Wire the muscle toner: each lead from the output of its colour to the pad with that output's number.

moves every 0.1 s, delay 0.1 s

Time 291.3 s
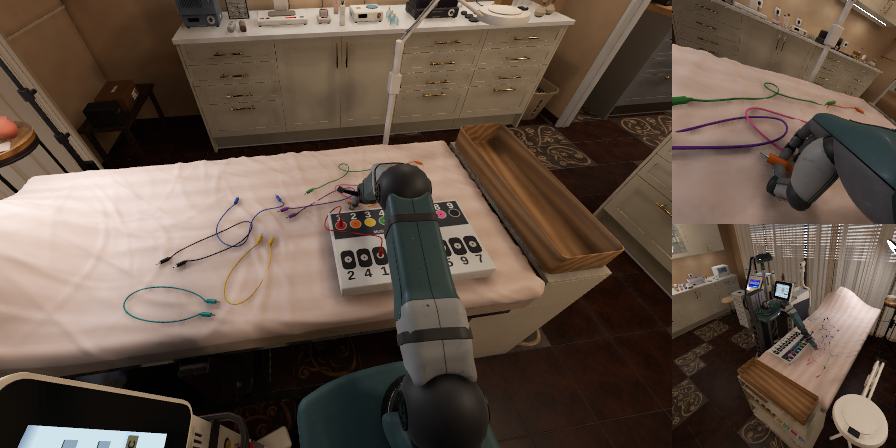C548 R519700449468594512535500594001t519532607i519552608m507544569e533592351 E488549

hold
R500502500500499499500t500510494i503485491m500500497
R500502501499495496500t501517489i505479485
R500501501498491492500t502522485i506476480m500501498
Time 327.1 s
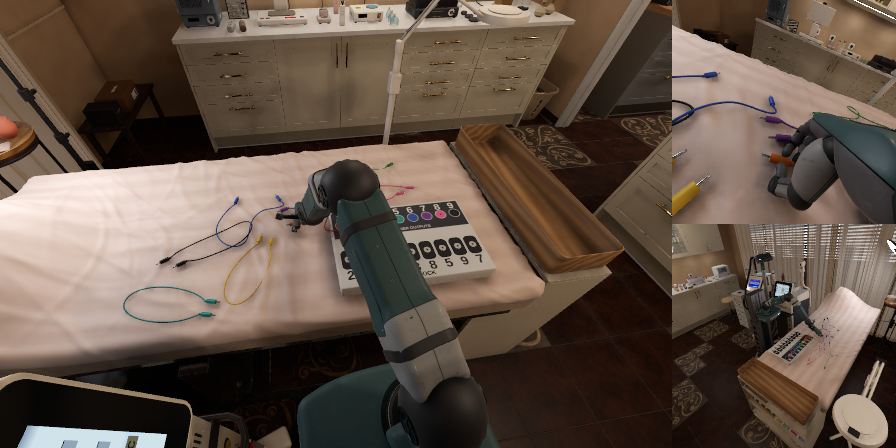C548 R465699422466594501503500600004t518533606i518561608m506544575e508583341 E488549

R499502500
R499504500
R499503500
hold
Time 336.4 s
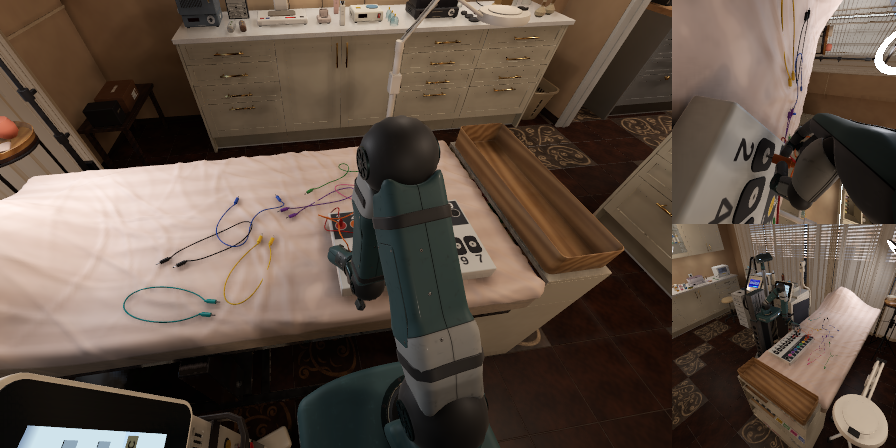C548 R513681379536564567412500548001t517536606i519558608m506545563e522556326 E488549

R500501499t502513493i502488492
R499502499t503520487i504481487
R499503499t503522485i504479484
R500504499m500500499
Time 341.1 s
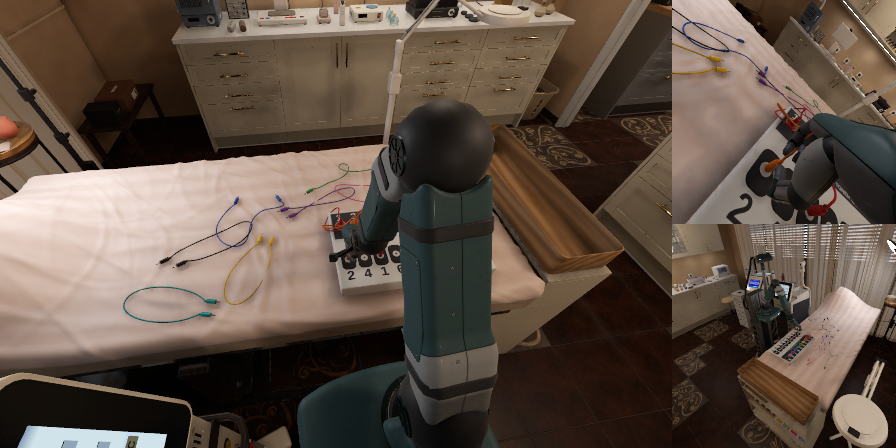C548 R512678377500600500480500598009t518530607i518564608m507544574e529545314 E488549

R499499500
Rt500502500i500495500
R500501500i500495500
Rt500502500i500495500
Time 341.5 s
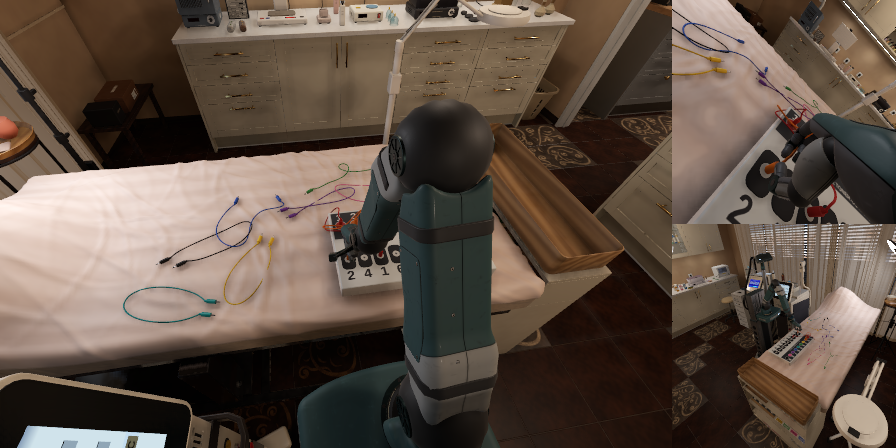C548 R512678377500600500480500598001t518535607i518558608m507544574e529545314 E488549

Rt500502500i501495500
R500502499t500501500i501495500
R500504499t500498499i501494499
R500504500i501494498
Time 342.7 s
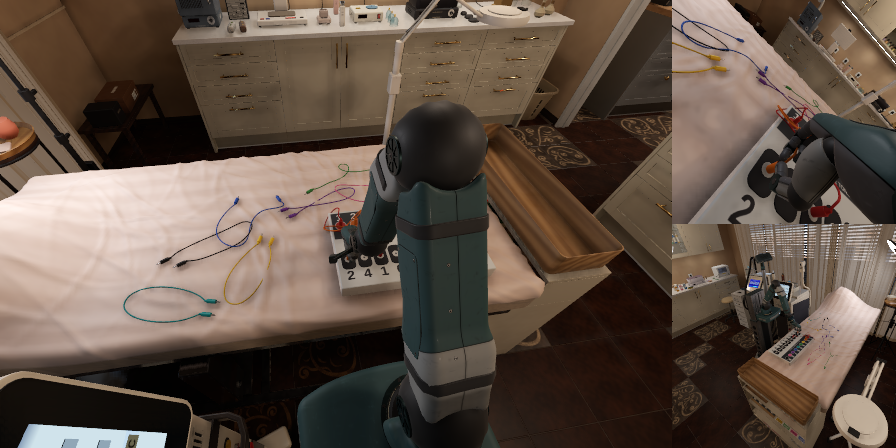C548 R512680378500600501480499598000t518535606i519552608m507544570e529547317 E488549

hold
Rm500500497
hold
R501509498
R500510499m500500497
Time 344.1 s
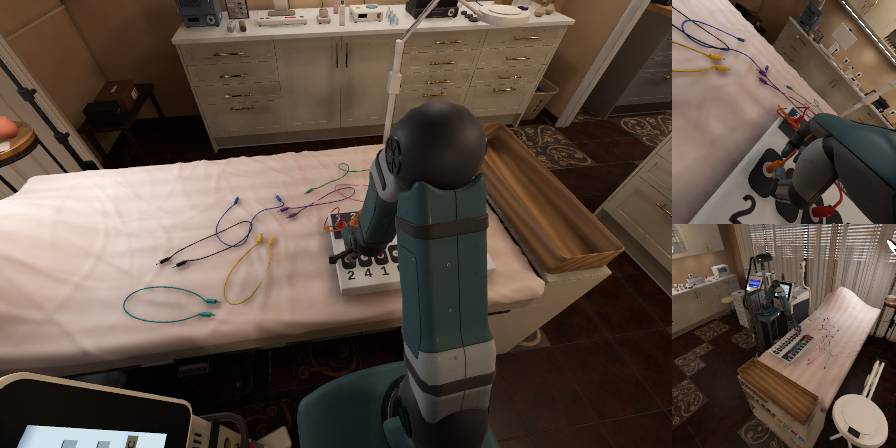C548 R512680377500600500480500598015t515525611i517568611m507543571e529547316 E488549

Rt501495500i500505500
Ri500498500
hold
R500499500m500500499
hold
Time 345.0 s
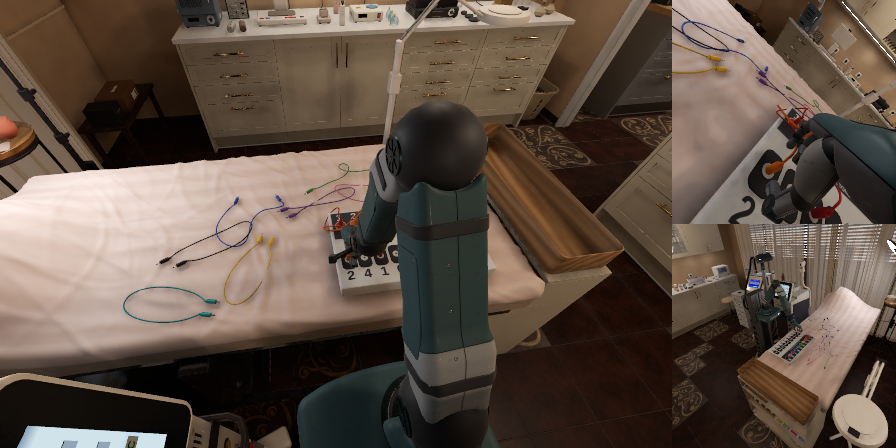C548 R512680377500600501480499598035t516512611i515582612m506543574e529546316 E488549

R501494500
R501489500
R500484500
R500479500
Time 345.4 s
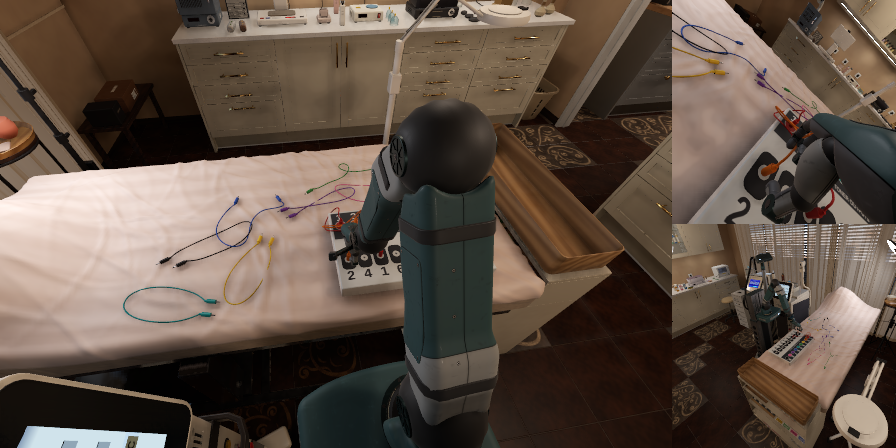C548 R512675377500600501480499598035t516512611i515581612m506543574e530543311 E488549

R499476500
R495477502500498499500
R488481505500495498500
R475487510501491498500
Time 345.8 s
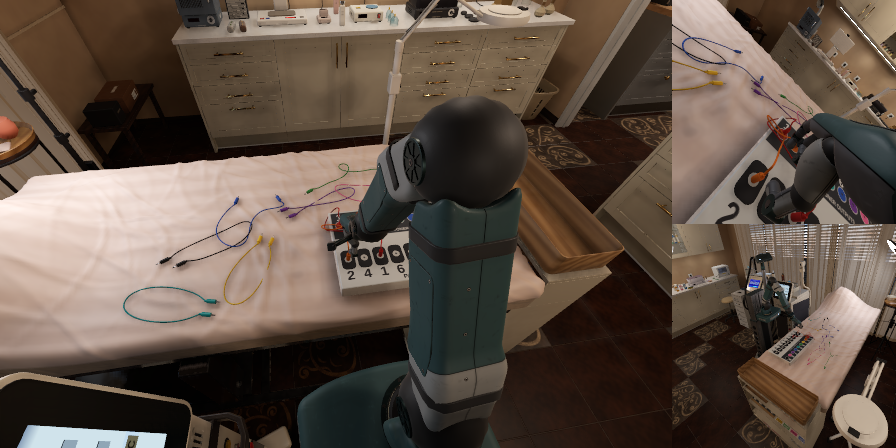C548 R510666378501600501477499597035t516512611i515581612m506543574e531540305 E488549

R463493514501488497500
R456498516501487497500
R453500516501487498500
R452499516501488498500
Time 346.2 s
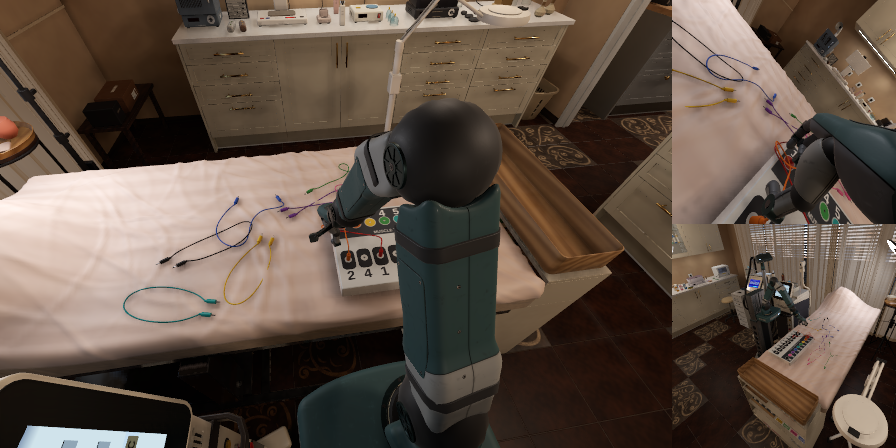C548 R495663384505600503461499592035t515512611i515581612m506543574e526541306 E488549

R451499516501488498500
R451500517502488498500
R451500517502489498500
R452500516502489498500
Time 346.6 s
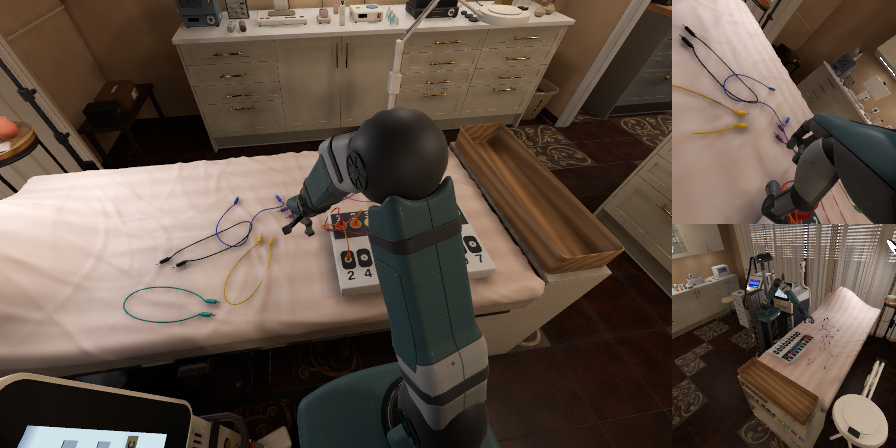C548 R475663392508600505445500583035t515512611i515581612m506543574e518546312 E488549

R451499516502490498500
R452500516502490499500
R453502515502491499500
R458513514502492499500
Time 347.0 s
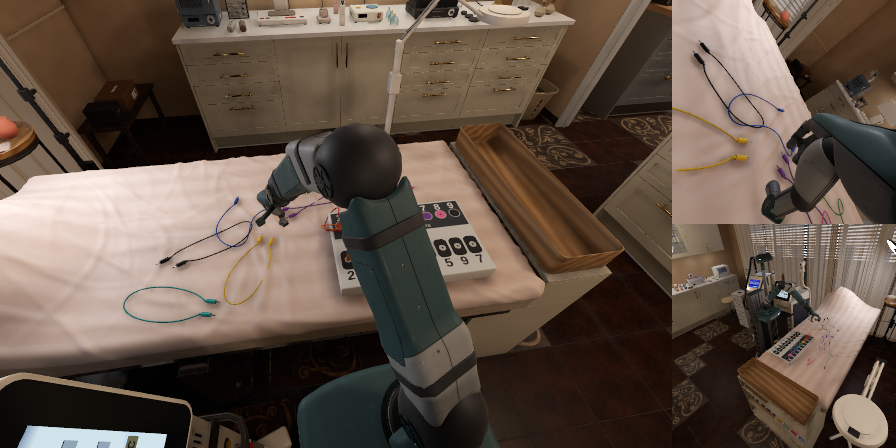C548 R455663399510599509433500574035t515512611i515581612m506543574e509553317 E488549

R464525512502493499500
R476537508502495499500
R487544504502497500500
R493543501
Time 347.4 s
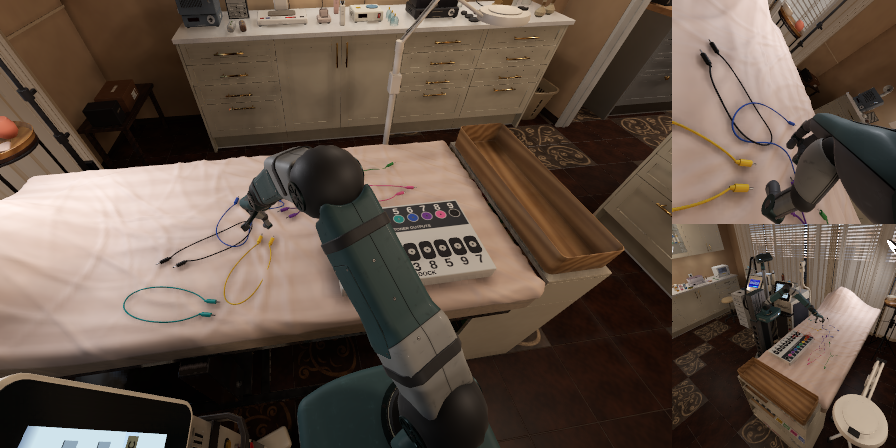C548 R442676404511599512426500568035t515512611i515581612m506543574e500565324 E488549

R495537501501499500500
R496529501
R497520501
R499511500
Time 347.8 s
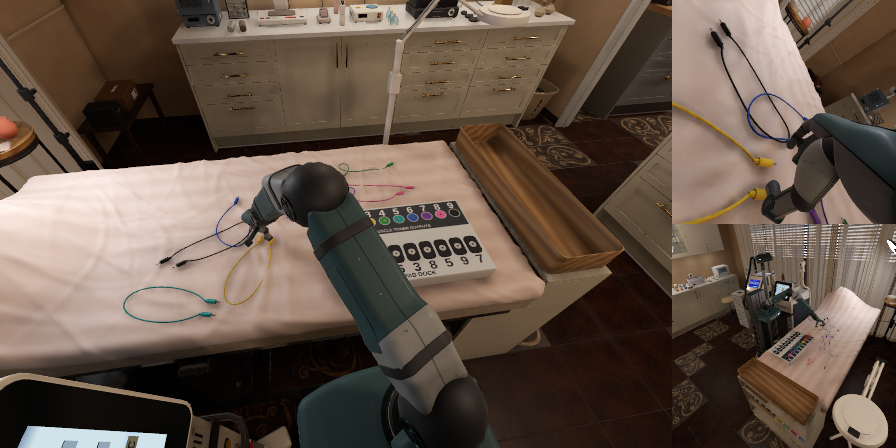C548 R439690405511599513425500566035t515512611i515581612m506543574e495576330 E488549

hold
hold
hold
Rt501511495i502488496
Rt501512495
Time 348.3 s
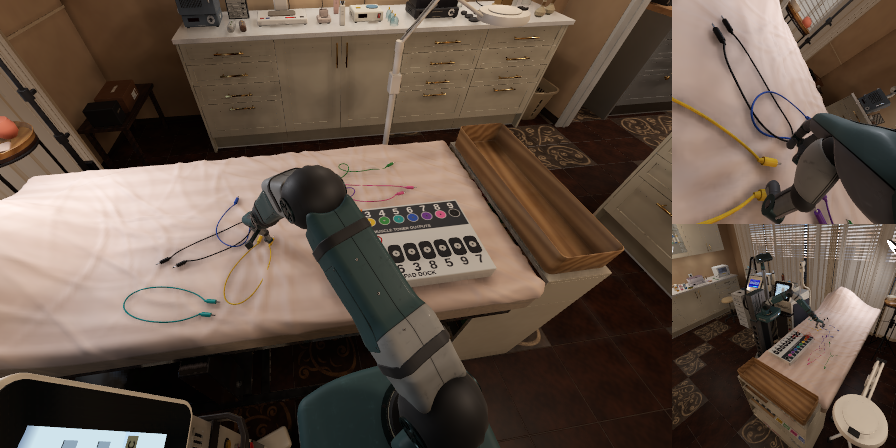C548 R439692405511599513425500566035t515512611i515581612m506543574e494578330 E488549

Rt501510496
Rt500501499i500498499
Rt500502499i501494498m500500499
Rt500499500i500499500m500501500
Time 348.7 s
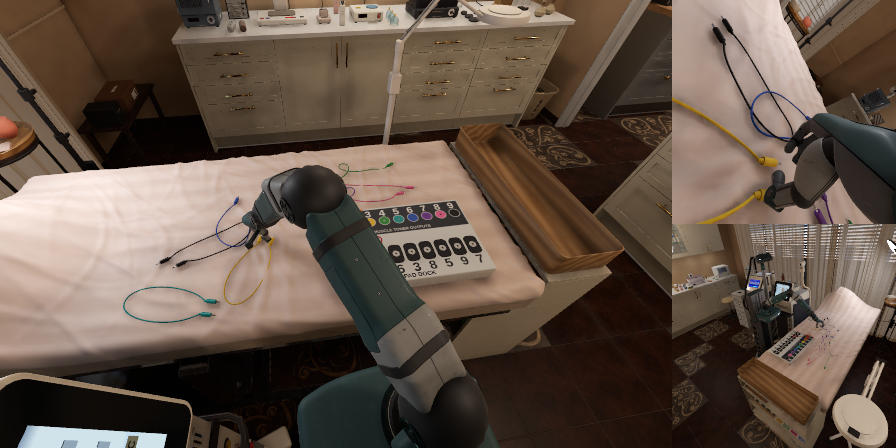C548 R439692405511599513425500566018t516523607i517570608m506543574e494578330 E488549

Rt501502500m500500501
Rt501507498i501494498m500500499
Rt500502500i500501500m500500501
hold
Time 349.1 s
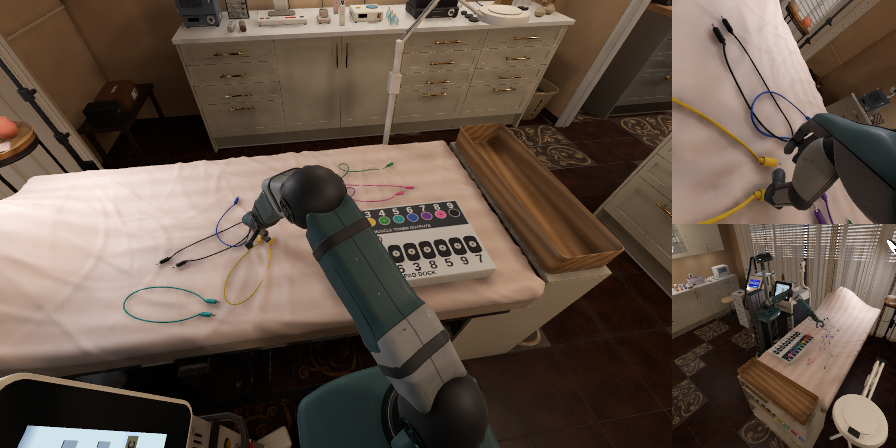C548 R439692405511599513425500566011t517528606i518565607m506543573e494578330 E488549

R499503500500499500500
R498510501
R497515501t500499500
R498515501500499500500
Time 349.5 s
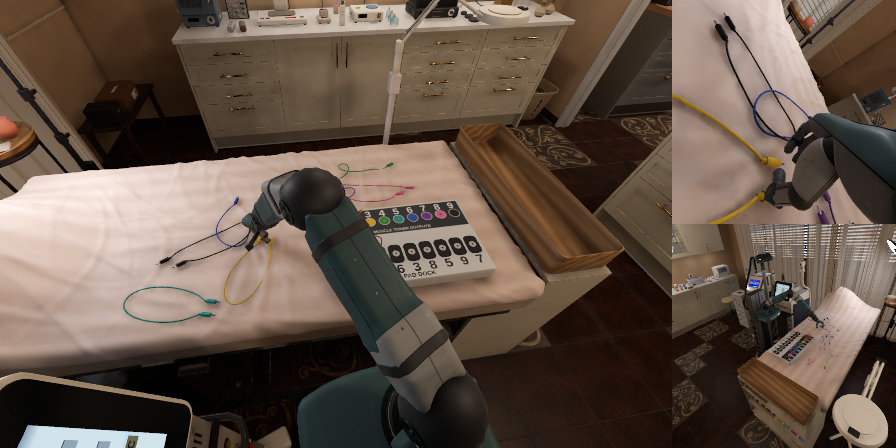C548 R439695405511598513425500566015t517526606i517569608m506543575e494579331 E488549

R499513500
R499510501500500500500
R500506500
R501503500
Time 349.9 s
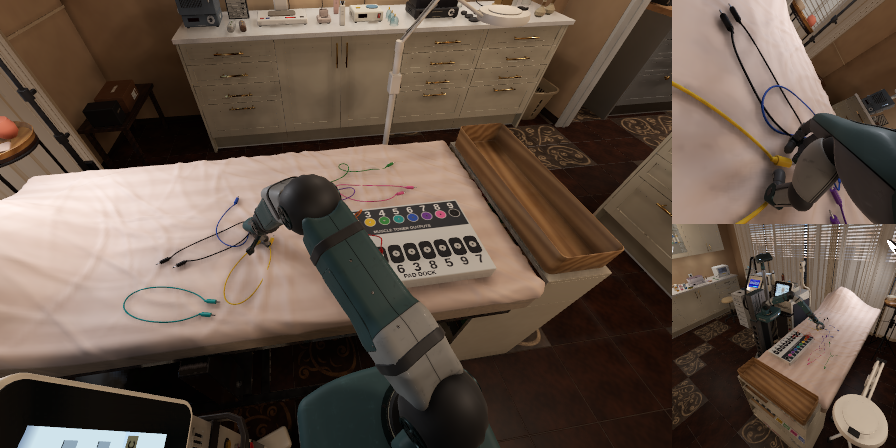C548 R438700405511598513424500566016t517525606i517569608m506543575e492584333 E488549

hold
R500501500
hold
Rt500505500i500495500
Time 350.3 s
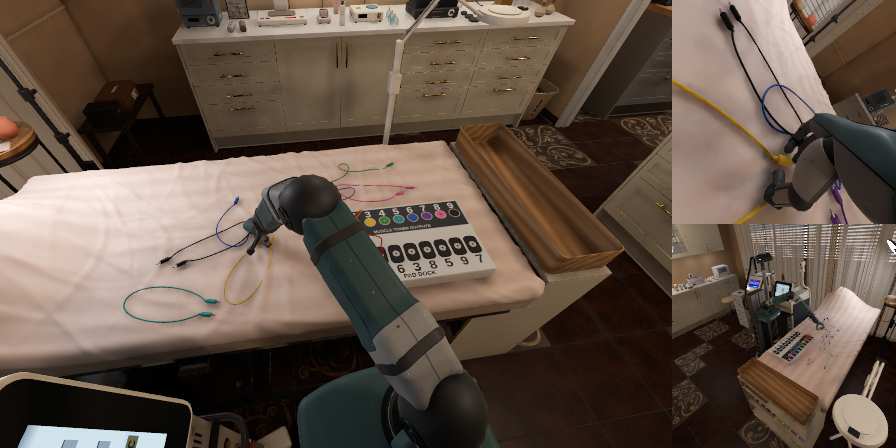C548 R438700405512598513425500566016t517525606i517569608m506543575e492584333 E488549

hold
hold
Rt500503500i501495500
Ri501495500
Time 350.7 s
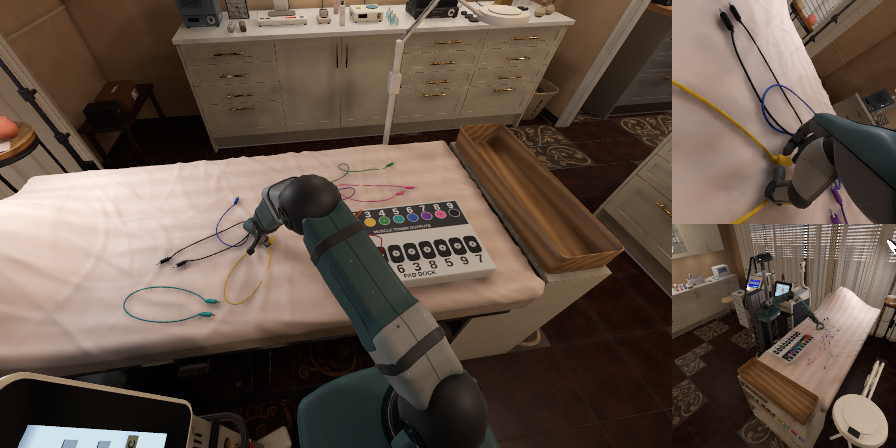C548 R438700405512598513425500566011t518528607i517565608m506543575e492584333 E488549

Rt499498500i500495500
R499500499i500495500
Ri500495500
Rt500498500i501495500
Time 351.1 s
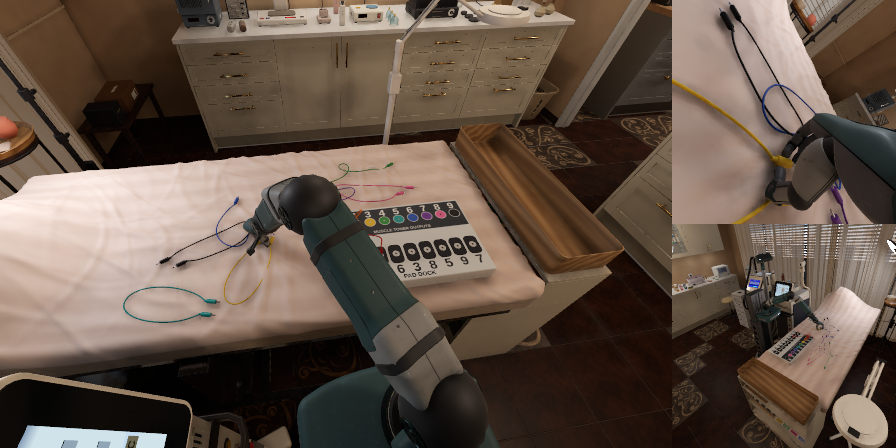C548 R438700405512598513425500566009t517528607i518559608m506543575e492584333 E488549

Ri501495500
R500500500i501495500
Rt500501499i500499499
Rt500505499i500497498m500500498
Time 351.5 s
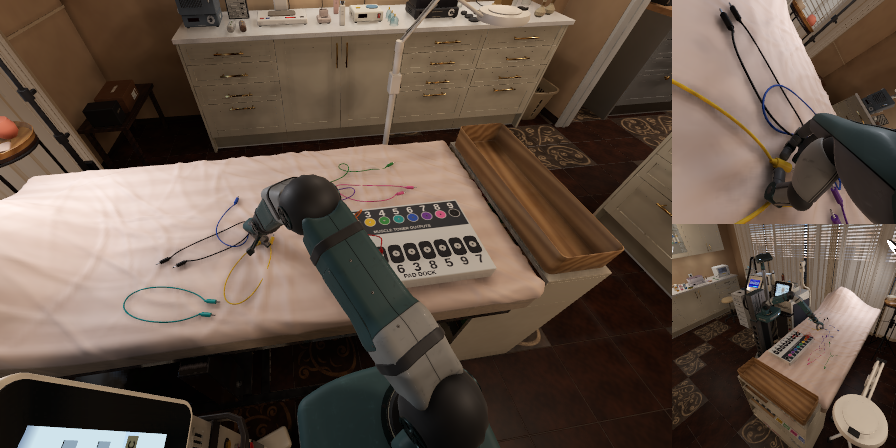C548 R438700405511598513425500566007t517526606i519554608m506543575e492584333 E488549

Rt501509497i501494496m500500497
Rm500500497
Rt500505498i501494496m500500497
Rt500505498i502491495m500500497
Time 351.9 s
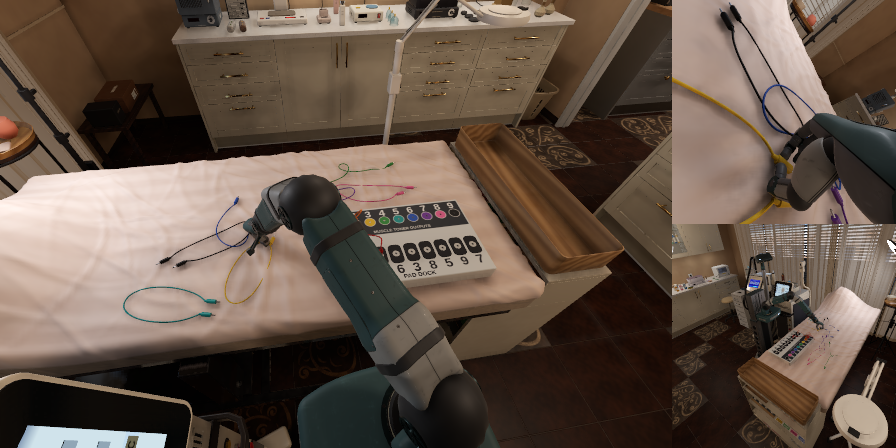C548 R438700405511598513425500566001t518533605i519554608m506544572e492584333 E488549

Rm500500497
Ri501490494m500500497
Rm500500497
Rm500500497
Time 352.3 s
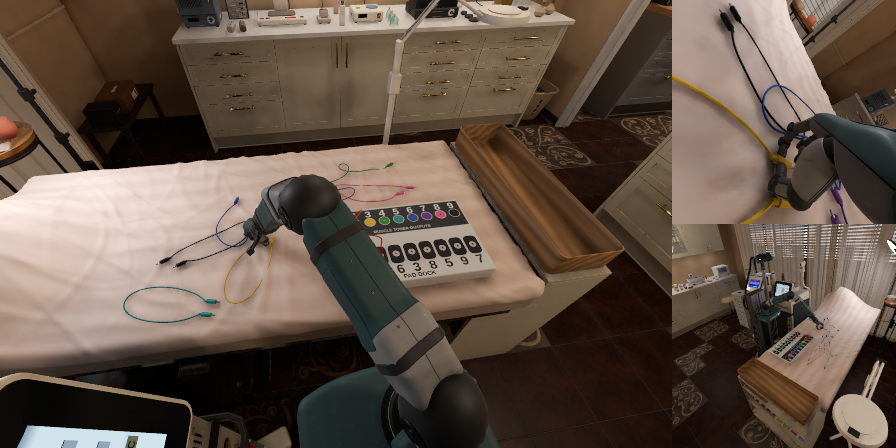C548 R438700405511598513425500566000t518533606i525553608m506544568e492584333 E488549

Rt500504497m500500497
Rm500500497
hold
Rt501504497m500501498
hold
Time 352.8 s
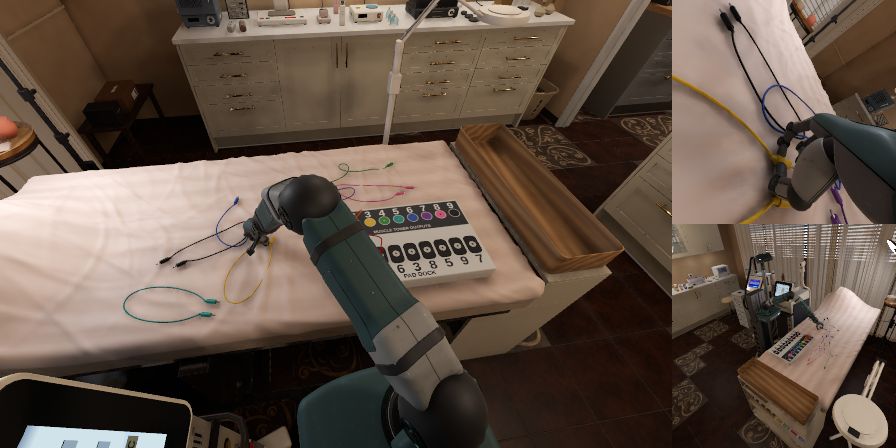C548 R438700405511598513425500566000t518534606i525553608m506544563e492584333 E488549

hold
hold
R500500500497505503500t501505496i496489493
R500500500494510505500
R500501500494512507500t502505496
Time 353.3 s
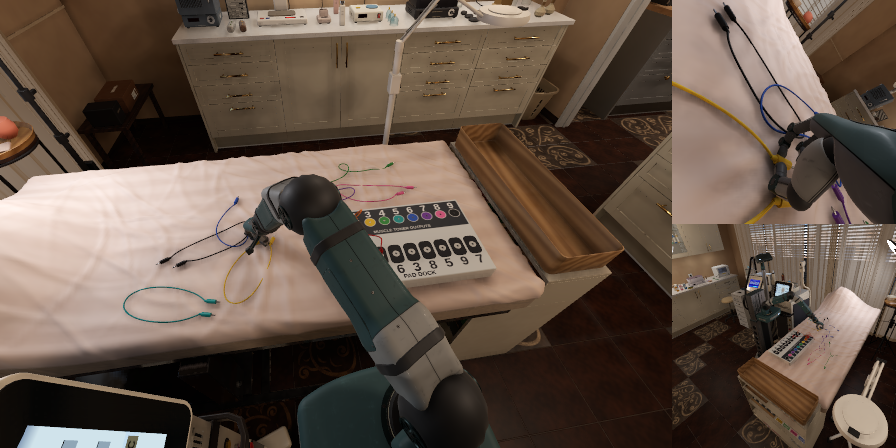C548 R438700405509599510428500569001t518534606i523554609m506545563e492584333 E488549

R501500500494513507500i499489493
R501500500494513507500
R500500501495513507500
R500501500495513508500
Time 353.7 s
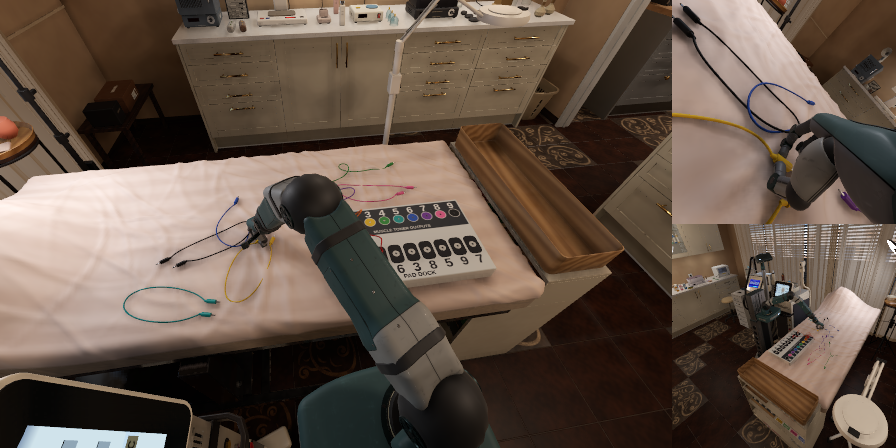C548 R438700405500600500443500582001t520534606i522554609m506545563e493584333 E488549

R501499500496512507500
R501492500498507504500
R500483500
R500472500500500500500
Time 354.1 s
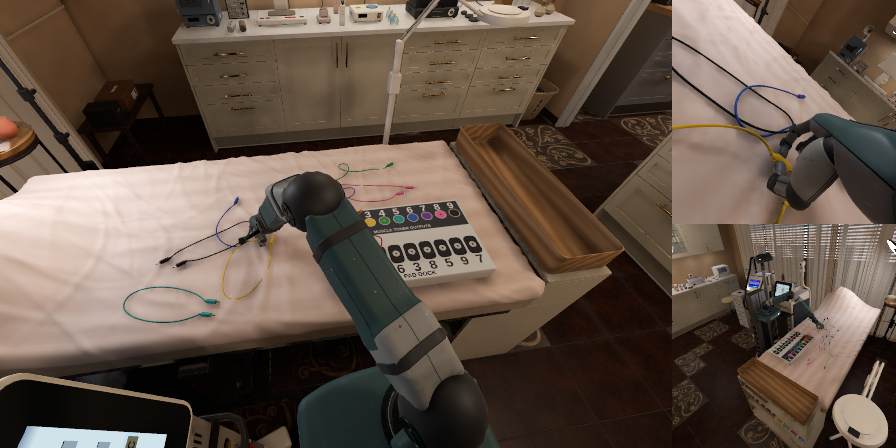C548 R438698404491599495454500589001t520534606i523554609m506545563e494583333 E488549

R501463500500499499500
R502455499501498498500
R504450498501498498500
R508448497501498498500
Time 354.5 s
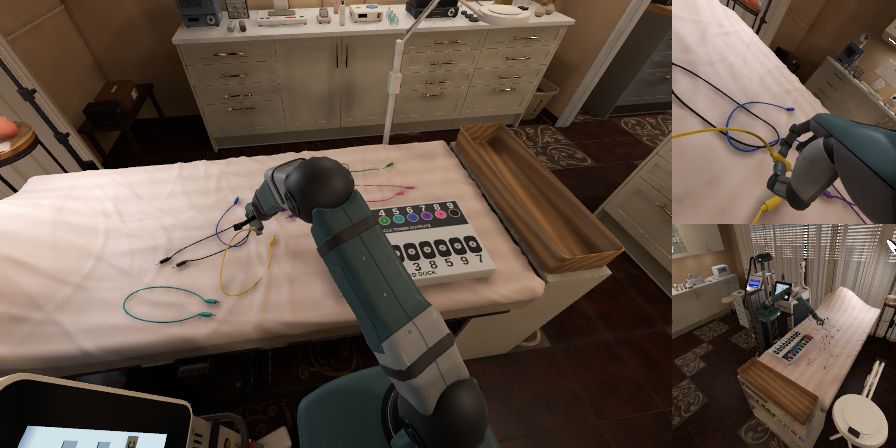C548 R438681404492600496452500588001t520534606i523554609m506545563e497573329 E488549

R511449496501498498500
R512449495501498498500
R513449495501498497500
R513450495501498497500
